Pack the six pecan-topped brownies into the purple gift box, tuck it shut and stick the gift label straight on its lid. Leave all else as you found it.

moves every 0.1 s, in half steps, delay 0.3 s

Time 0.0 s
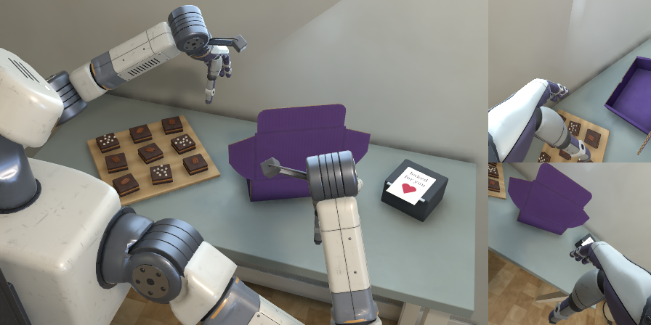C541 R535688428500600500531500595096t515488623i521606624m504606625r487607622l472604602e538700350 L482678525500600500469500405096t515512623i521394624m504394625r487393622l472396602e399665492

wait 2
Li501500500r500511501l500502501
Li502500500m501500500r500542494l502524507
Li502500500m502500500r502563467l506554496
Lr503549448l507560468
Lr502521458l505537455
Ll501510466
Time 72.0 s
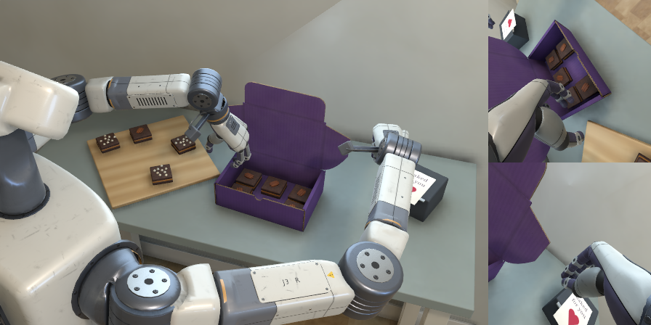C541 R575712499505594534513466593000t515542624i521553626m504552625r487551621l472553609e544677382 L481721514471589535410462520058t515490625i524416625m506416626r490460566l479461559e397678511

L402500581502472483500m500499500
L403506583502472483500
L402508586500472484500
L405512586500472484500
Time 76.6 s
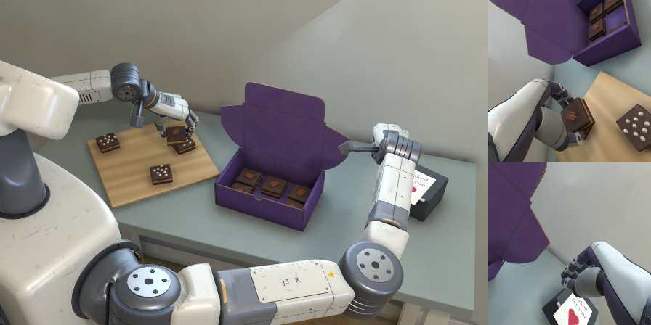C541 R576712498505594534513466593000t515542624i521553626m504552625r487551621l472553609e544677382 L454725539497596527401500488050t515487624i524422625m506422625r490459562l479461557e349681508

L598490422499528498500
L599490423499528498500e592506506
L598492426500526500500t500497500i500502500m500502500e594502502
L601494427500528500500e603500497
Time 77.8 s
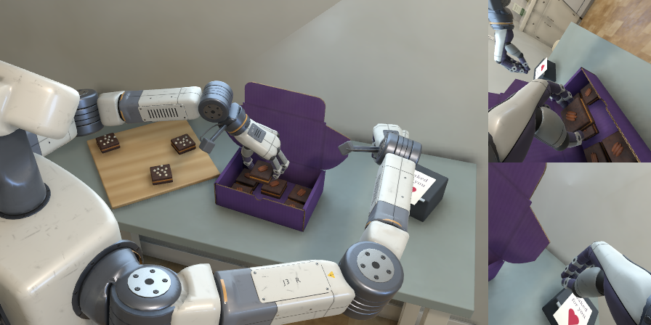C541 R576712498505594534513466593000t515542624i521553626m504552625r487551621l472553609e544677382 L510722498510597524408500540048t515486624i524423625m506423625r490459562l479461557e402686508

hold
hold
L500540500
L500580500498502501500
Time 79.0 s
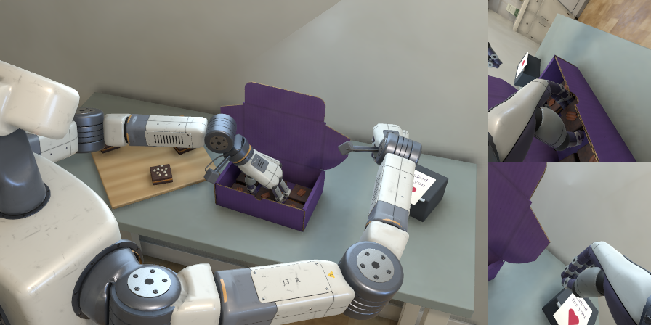C541 R576712498505594534513466593000t515542624i521553626m504552625r487551621l472553609e544677382 L511745498510597523409500541048t515486624i524423625m506423625r490459562l479461557e403695504

Lt500503500i500496500m500496500
Lt500504500i500496500m500496500
Li500497500
Lt500501500m500498500
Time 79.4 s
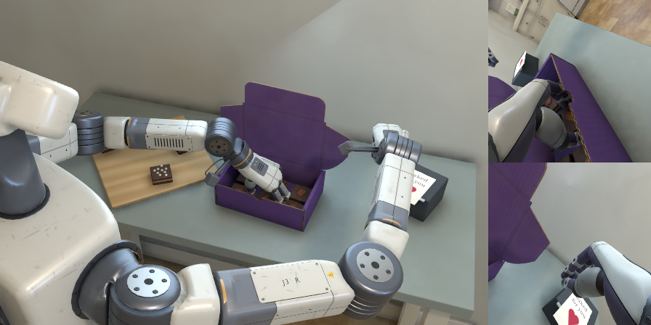C541 R575712498505594534513466593000t515542624i521553626m504552625r487551621l472553609e544677382 L511747498511597523409500541049t515487624i524423625m506423625r490459562l479461557e403696503

hold
hold
Lm500499500
hold
Lm500499500
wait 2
L499468498
R498500501 L496438500500498500500
L477410509i500499500m500499500r500500501l500500501
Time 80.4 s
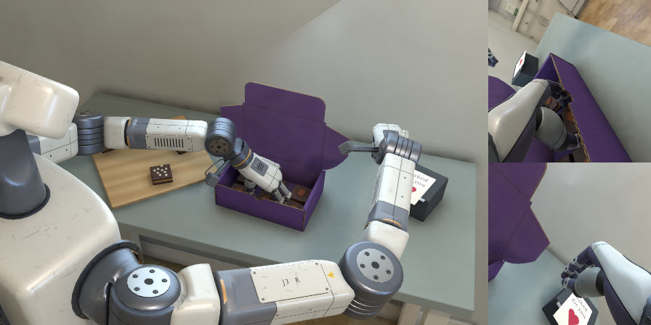C541 R575712498505594534513466593000t515542624i521553626m504552625r487551621l472553609e544677382 L511747498510597523409500541056t515490624i524419625m506418625r490459562l479461557e403696503

L454412516499496498500t500499500r500500502l500500502
L430424527496482493500
R496492500498502501500 L415442534495466487500t500505500i500494500m500495500r500500502l500500502
R477458500494504501500 L408460540493454483500
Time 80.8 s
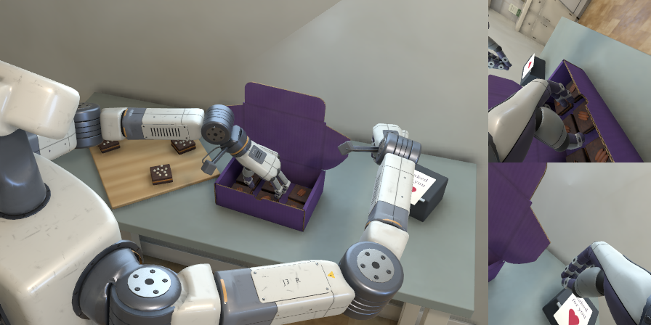C541 R575712499505594534513466593000t515542624i521553626m504552625r487551621l472553609e544677382 L508735499510597524409500541056t515490624i524419625m506418625r490459563l479461557e402693505

R453422500489506502500 L408468545493448483500r500501501e389498509
R429402502485506502500 L410472548490448483500r500501501
R414408504484506505500e503434512 L410474553492446482500
R406414514484506505500e497436523 L414478560492446482500
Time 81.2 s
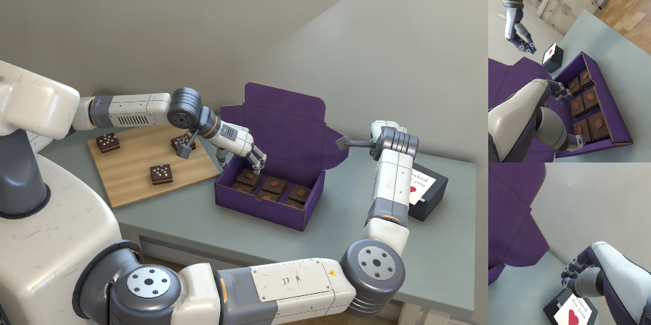C541 R573707499505595532515468594000t515542624i521553626m504552625r487551621l472553609e545675382 L493725506514596523402509519065t515493624i524413625m506413625r490459565l479461559e385690510

R406418521484506505500e488436539 L420480566492446482500
R404420531483506503500e479438554 L426480576492446482500
R408422540483508503500e468440572 L437480581492448482500
R410428556484508505500e456442586 L452478591493446483500
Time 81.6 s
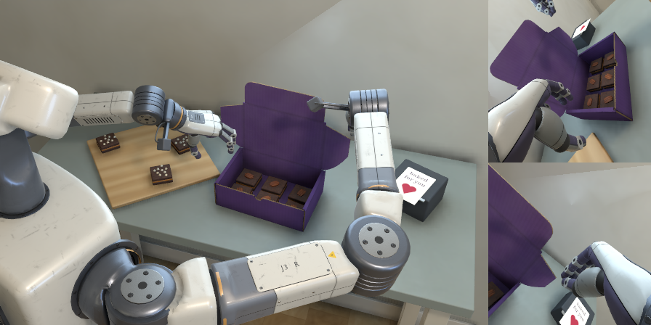C541 R557690499504597522520478595000t515542624i521553626m504552625r487551621l472553609e546663384 L476720516517596523404521483067t515494624i524413625m506413625r490460566l479461560e365690509

R415436569484508505500e440442596 L470480594491446484500
R423460582486506504500 L496478600492446482500
R433484584486506504500 L519480591493450483500
R456500559 L521486560496466489500
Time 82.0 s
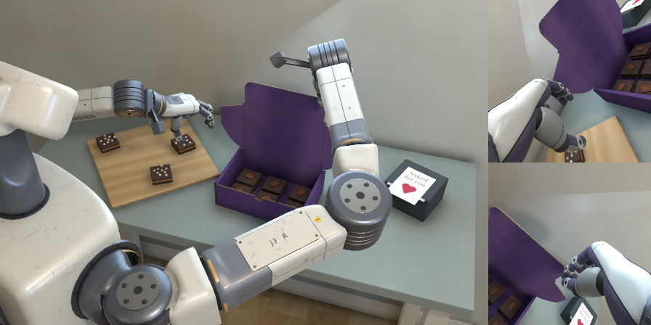C541 R539676507502599511525488596000t515542624i521553626m504552625r487551621l472553609e540652396 L465715532520595524419530450067t515494624i524413625m506413625r490460566l479461560e353689507

R481500527496502500500 L512494525
hold
hold
hold
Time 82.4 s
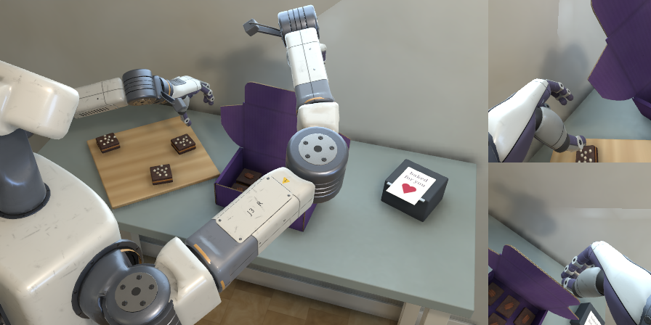C541 R528672521500600503528497596000t515542624i521553626m504552625r487551621l472553609e526645415 L466713547522594525440534428067t515494624i524413625m506413625r490460566l479461560e359692508

hold
hold
R501502502 L501502502
hold
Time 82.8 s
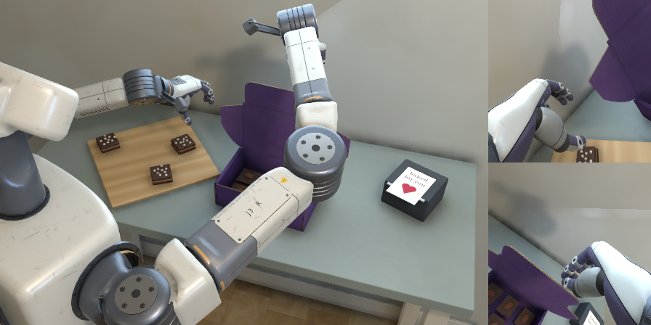C541 R528672520501600503528497596000t515542624i521553626m504552625r487551621l472553609e525645416 L467712547522594526440534428067t515494624i524413625m506413625r490460566l479461560e360692508

hold
hold
Lt505498501i500496500m500499500
Lt531481499i500484497m500488501r500500505l500500501
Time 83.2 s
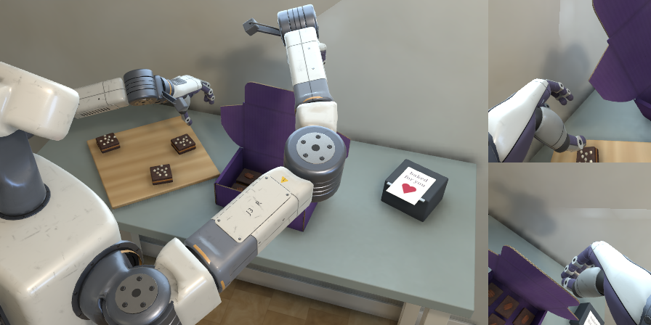C541 R528672521501600503528497596000t515542624i521553626m504552625r487551621l472553609e525645416 L467712547522594526440534428067t515494624i524413625m506413625r490460566l479461560e360692508

Lt552456487i502462486m500472500r498491535l499499516
Lt548434468i502459481m499453489r493449553l492478540
Lt516427455i501469481m498454481r492404529l483435535
Lt488444462i501482484m498467479r495413498l480421507
Lt480468478i501490490l489447488
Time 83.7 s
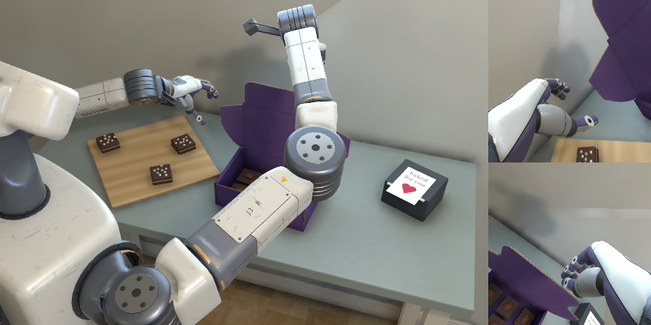C541 R528672521501600503528497596000t515542624i521553626m504552625r487551621l472553609e525645416 L467712547522594526440534428063t560465619i525384618m506391626r489458591l478462571e360692508

Lt492491494i501496496m500496496l498483489
Lt496503506i501505506m500525517r501507505
Lt493512514i501519517m501580517r503554517l502518510
Lt485517516i502525519m501604477r506594490l511562507
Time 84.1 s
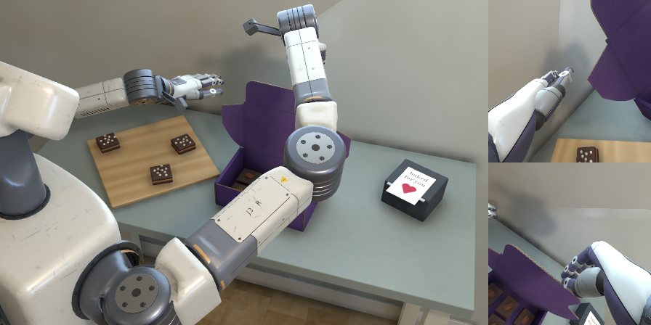C541 R528672521501600503528497596000t515542624i521553626m504552625r487551621l472553609e525645416 L467712547522594526440534428029t559398575i527358598m504349604r483362605l460383592e360692508

Lt477518512m501575441r506583449l517576474
Lt483512506i501511506r503542444l513552453
Lt490506502i500508504r501507469l508516462
Lm500500493
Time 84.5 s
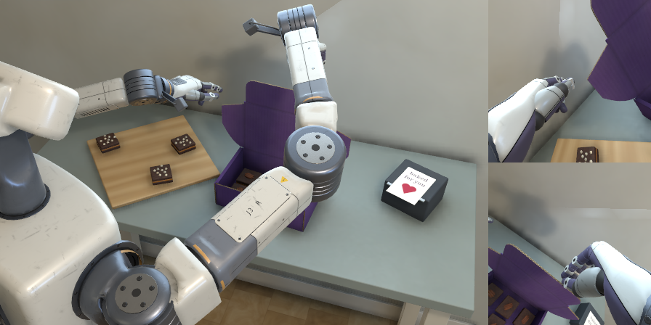C541 R528672521501600503528497596000t515542624i521553626m504552625r487551621l472553609e525645416 L467712547522594526440534428000t547412591i529379616m505449604r488443609l468429603e360692508

Lt500502501r500499494l501499495
L486502480504508502500t500502500
L464504447511524510500r500500498
R500500500 L459510415514538515500r500499499l500500499
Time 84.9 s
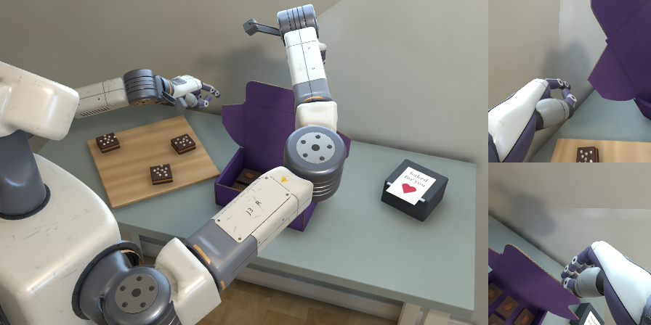C541 R528672521501600503528497596000t515542624i521553626m504552625r487551621l472553609e525645416 L467712547522594526440534428000t533420594i529389621m505460565r490464563l478463558e360692508

L478514399517544518500e453480491
L517516399517546518500
L557514408516546519500
L583512423516544519500
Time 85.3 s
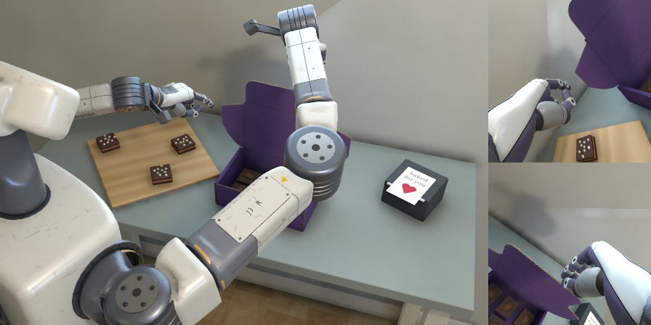C541 R528672521501600503528497596000t515542624i521553626m504552625r487551621l472553609e525645416 L461713537520594529427534441000t533422594i529390622m505460564r490463559l478462555e352691506

L597510431516544519500
L598508438517544518500
L598504442517544518500e604492515
L600504446517544518500
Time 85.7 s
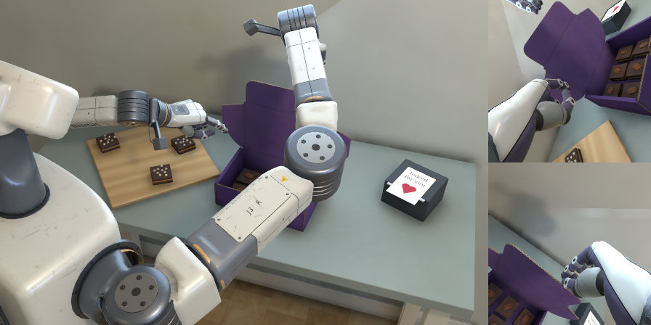C541 R528672521501600503528497596000t515542624i521553626m504552625r487551621l472553609e525645416 L472716520518592534409529469000t533422594i529390622m505460564r490462559l478462555e357691507

L604506448517544518500
L604508448516544516500
L603510451516544516500
L600516453516542516500
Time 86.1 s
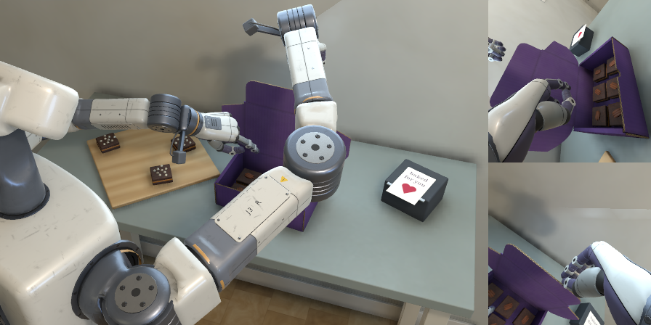C541 R528672521501600503528497596000t515542624i521553626m504552625r487551621l472553609e525645416 L491717509518590539402519500000t533422594i529390622m505460564r490462559l478462555e376691510

L596528455517542518500
L575530465514536515500
L541520483
hold
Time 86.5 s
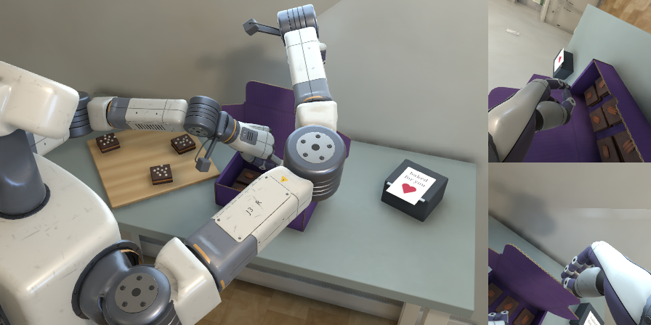C541 R528672521501600503528497596000t515542624i521553626m504552625r487551621l472553609e525645416 L510719500519588544405506529000t533422594i529390622m505460564r490462559l478462555e397688509

L498500501
hold
hold
hold
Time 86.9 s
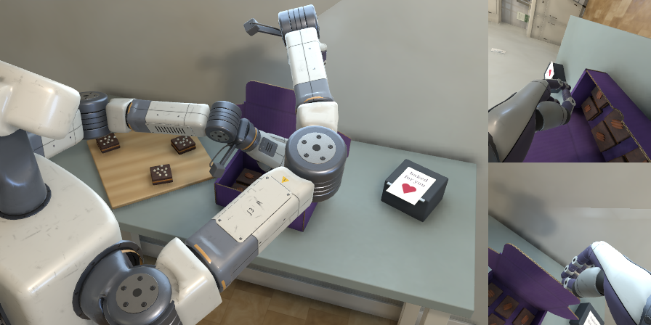C541 R528672521501600503528497596000t515542624i521553626m504552625r487551621l472553609e525645416 L518723497520587545409500541000t533422594i529390622m505460564r490462559l478462555e408686506

L502498499
hold
hold
hold
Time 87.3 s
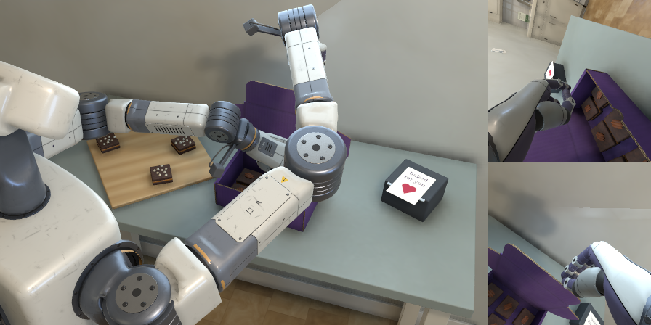C541 R528672521501600503528497596000t515542624i521553626m504552625r487551621l472553609e525645416 L518723497520587545409500541000t533422594i529390622m505460564r490462559l478462555e408686506

hold
L502544499
L503586501502500499500e496536489
L503604498
L506580499
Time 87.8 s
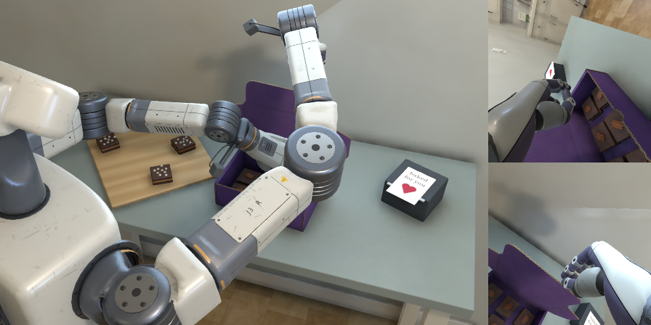C541 R528672521501600503528497596000t515542624i521553626m504552625r487551621l472553609e525645416 L518722497520587545409500541000t533422594i529390622m505460564r490462559l478462555e408686506

L507554496
L503536498
L502518499
hold
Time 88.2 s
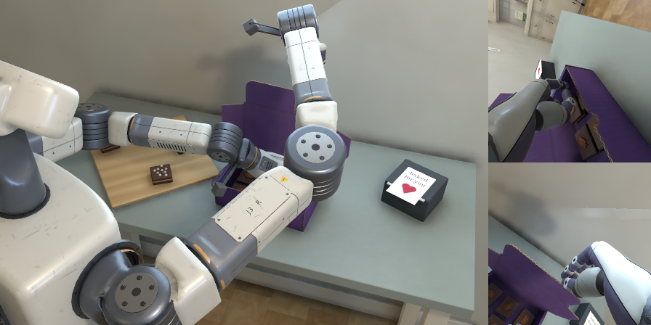C541 R528672521501600503528497596000t515542624i521553626m504552625r487551621l472553609e525645416 L519738497521586546409500541000t533422594i529390622m505460564r490462559l478462554e408693503

L498502501
L496500500
L492500502
L490500506
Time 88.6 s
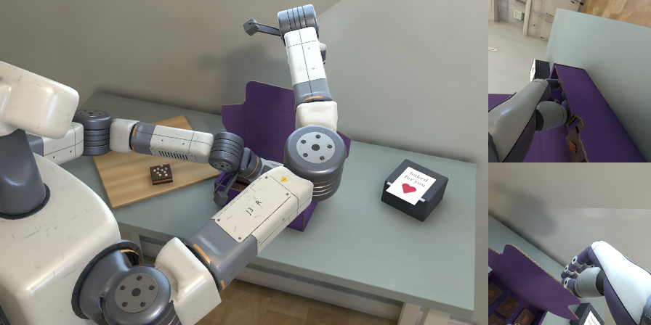C541 R528672521501600503528497596000t515542624i521553626m504552625r487551621l472553609e525645416 L519743496521586546409500541000t533422594i529390622m505460564r490462559l478462554e408695502

L488500507i500499499
L485500506
Li500501500
L497498502
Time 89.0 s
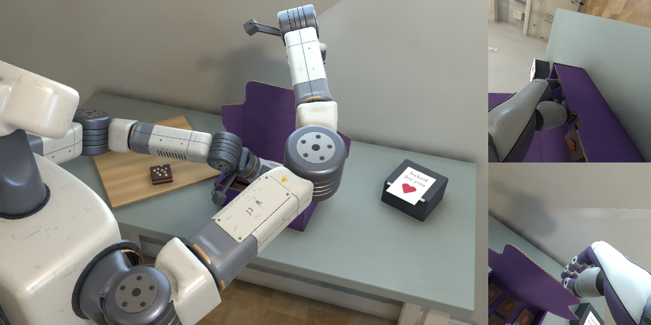C541 R528672521501600503528497596000t515542624i521553626m504552625r487551621l472553609e525645416 L518743497521586546409500541000t533422594i529389622m505460564r490462559l478462554e407695502

L502486499
L504468500
L503442498
L497422502
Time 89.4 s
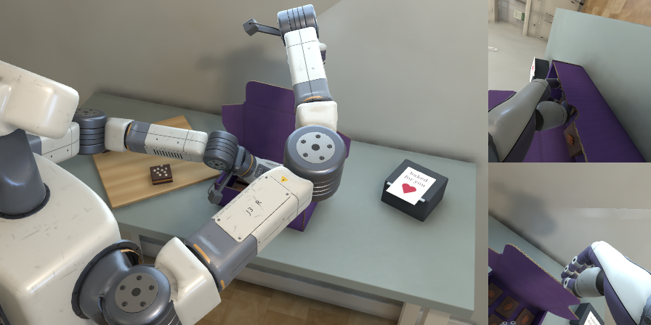C541 R528672521501600503528497596000t515542624i521553626m504552625r487551621l472553609e525645416 L516743498521586546409500541000t533422594i529389621m505460564r490462559l478462554e405695503

L471414515
L444422531500498500500
L416442547494484494500e413474533
L404462554487470489500
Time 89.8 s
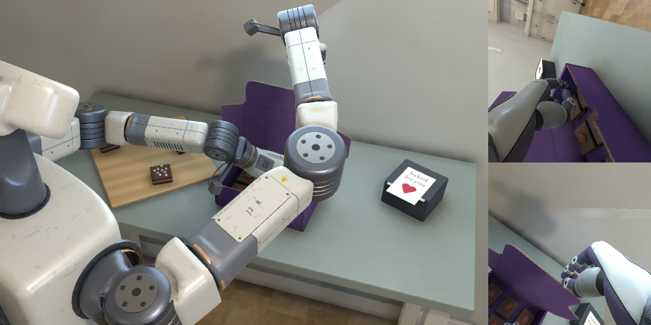C541 R528672521501600503528497596000t515542624i521553626m504552625r487551621l472553609e525645416 L517733498521586546409500541000t533422594i529390621m505460564r490462559l478462554e405691505

L397478558481458483500
L396486559479452480500
L397488561481448479500
L397492561481448479500
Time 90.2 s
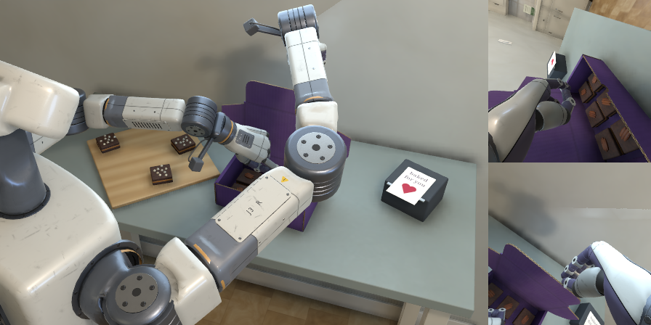C541 R528672521501600503528497596000t515542624i521553626m504552625r487551621l472553609e525645416 L503721505520587545406505533000t533422594i529390621m505460564r490462559l478462554e392686510

L398492563481448479500
L398492563479448480500e398496484
L400490566479450480500
L406488569479450480500
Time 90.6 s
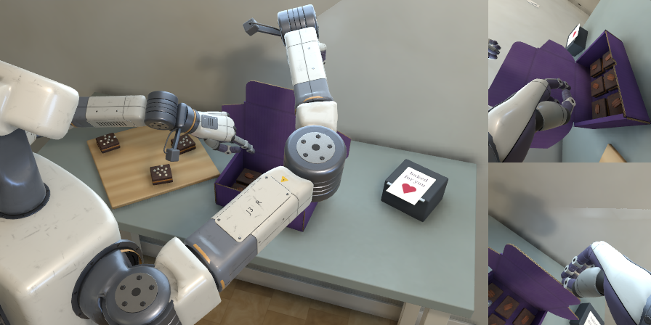C541 R528672521501600503528497596000t515542624i521553626m504552625r487551621l472553609e525645416 L483719516519590539402520499000t533422594i529390621m505460564r490462559l478462554e370690510

L431482580481448479500
L465474586481448479500
L516472590481448479500
L552478581480452482500
